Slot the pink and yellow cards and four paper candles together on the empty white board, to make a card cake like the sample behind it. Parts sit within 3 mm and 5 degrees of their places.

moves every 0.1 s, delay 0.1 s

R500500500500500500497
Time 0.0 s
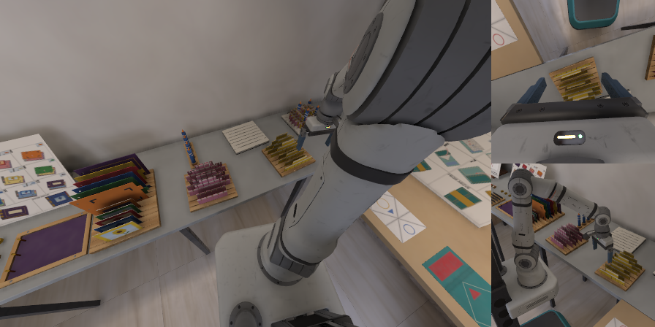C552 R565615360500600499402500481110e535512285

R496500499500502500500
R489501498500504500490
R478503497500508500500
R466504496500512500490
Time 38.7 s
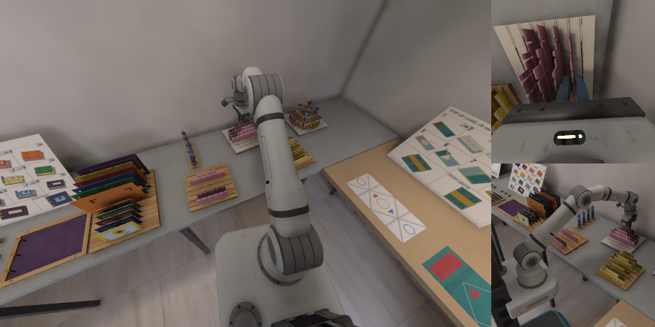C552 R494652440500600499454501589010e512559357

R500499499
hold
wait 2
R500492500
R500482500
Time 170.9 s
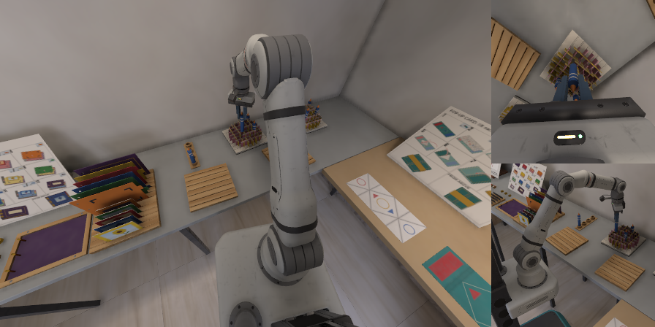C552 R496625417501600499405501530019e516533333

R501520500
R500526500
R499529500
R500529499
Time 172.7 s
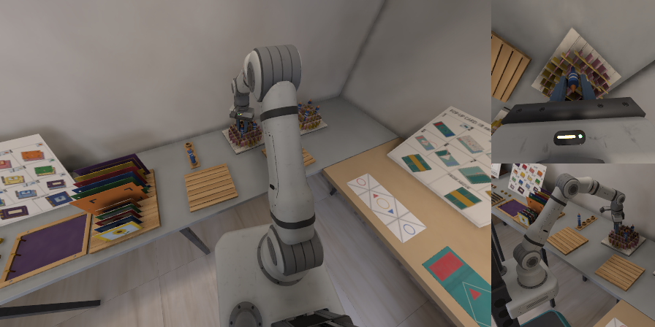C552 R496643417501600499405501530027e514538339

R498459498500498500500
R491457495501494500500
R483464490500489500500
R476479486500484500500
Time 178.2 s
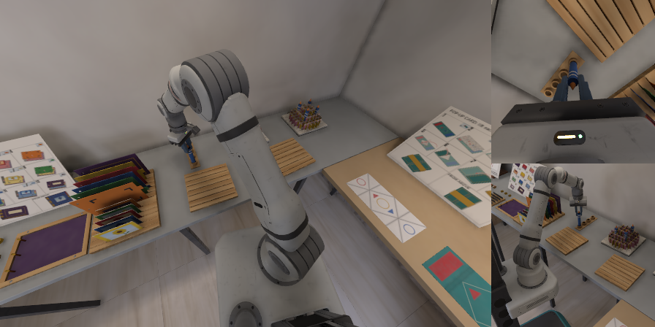C552 R434640381500600500464500407019e487535321

R523465524500499500500
R532475532
R537482537500499500500
R539487539500499500500
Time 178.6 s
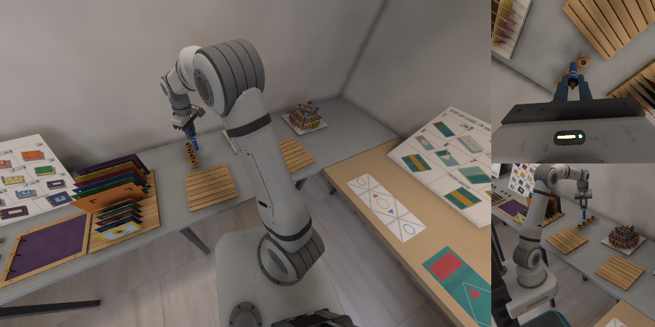C552 R442626389500600500465500406019e494531321

R540488540500498499500
R540488539
R539488539
R539488539500499500500
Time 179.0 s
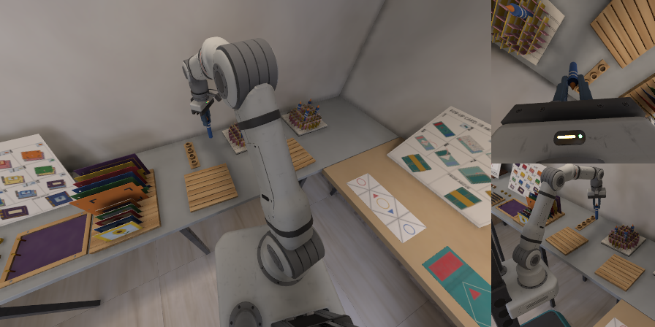C552 R458621405501600499467499406019e500533328

R539488540
R540488540500499500500
R539489539501499499500
R536493536501498499500
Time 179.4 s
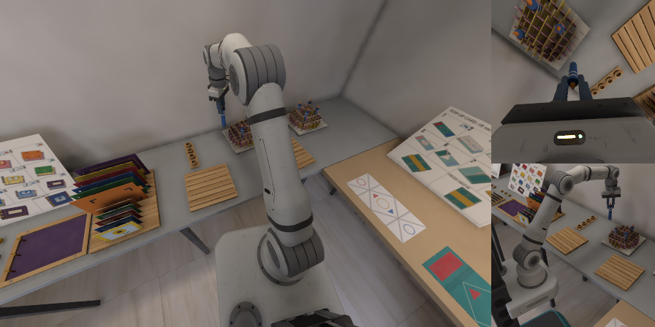C552 R474616421500600499468499405019e506538337

R531499531
R520508519
R509514508
R501511501
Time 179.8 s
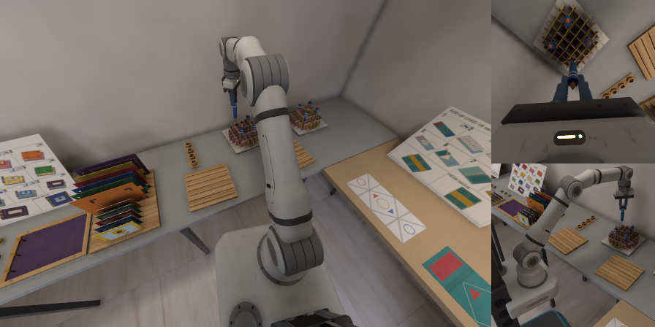C553 R487615433501600499470499405019e510544345

hold
hold
hold
hold
hold
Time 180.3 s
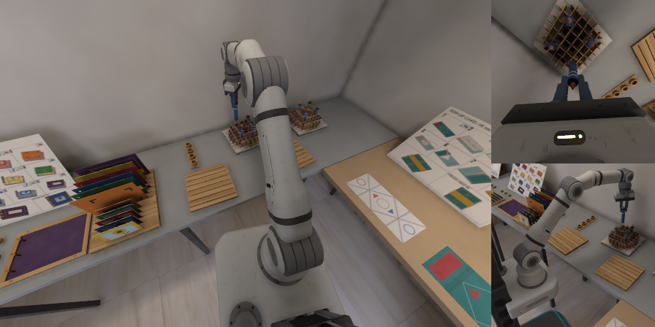C552 R487618434501600500470500405019e510545346

R500500500500500501500
hold
R501500500500500501500
hold
hold
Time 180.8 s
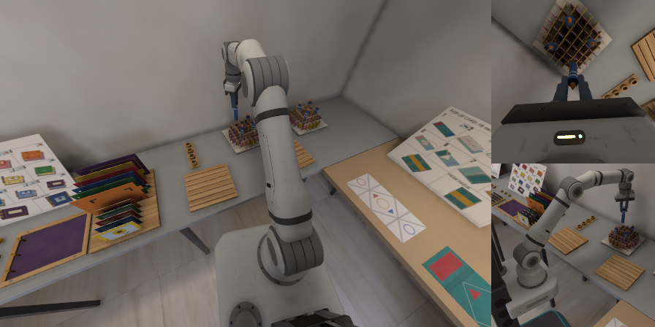C552 R487618434500600499470499405019e511545346

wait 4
R499504500
R499509500
R499513499
R500513499
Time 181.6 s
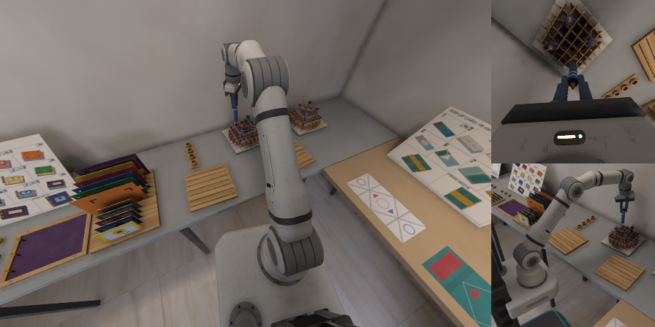C552 R487620434500600499470499405019e511545346

R501513499
R501513500
R501514500
R500515500
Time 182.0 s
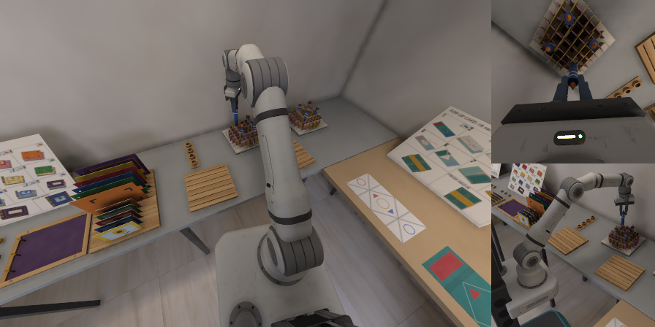C552 R487626434500600499470499405019e511546347

R500520500
R500525500
R500529500
R500528500
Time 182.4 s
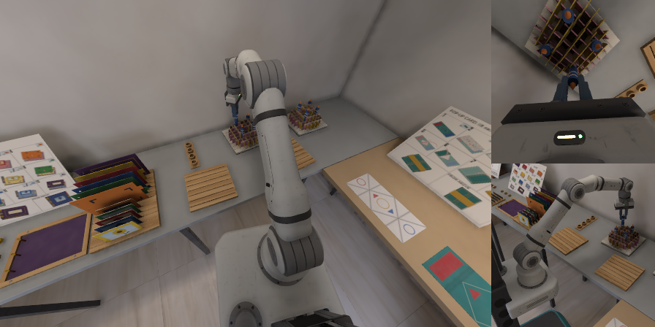C552 R487634434500600499470499405019e510548348

R500523499
R500516499
R500507500
hold
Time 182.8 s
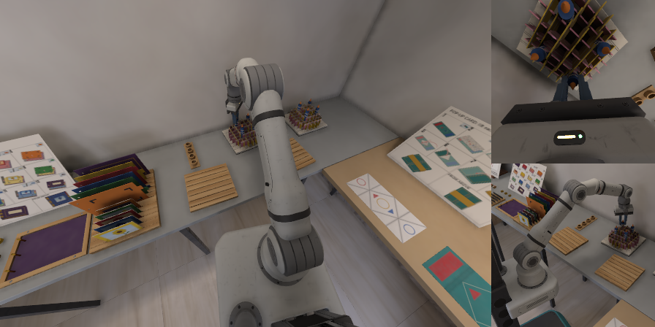C552 R487643434500600499470499405019e510551350

R500501500
hold
R500501500500500500510
R500501500500500500508
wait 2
